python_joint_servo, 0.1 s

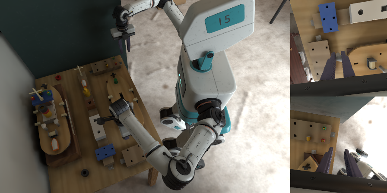R joints 128 57 -113 102 -69 96 -69, 436 -308 138, 0 0 -100, -93 -36 0, 35. L joints 120 50 -106 107 -70 92 -105, 425 237 112, -1 0 -100, 35 -94 -1, 17. Torso joints 230. Base. Camera 346 599 1011, -2 -54 -84, -100 4 0
right.servo_j([2.229, 0.997, -1.966, 1.777, -1.205, 1.668, -1.209])
right.gripper.move(0.035)
left.servo_j([2.096, 0.880, -1.858, 1.870, -1.217, 1.604, -1.836])
left.gripper.move(0.017)
torso.move(0.230)
base.move(0.000, 0.000, 0.000)

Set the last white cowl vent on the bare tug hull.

right.servo_j([2.227, 0.999, -1.966, 1.778, -1.206, 1.666, -1.209])
left.servo_j([2.092, 0.738, -1.837, 1.809, -1.175, 1.575, -1.762])
left.gripper.move(0.001)
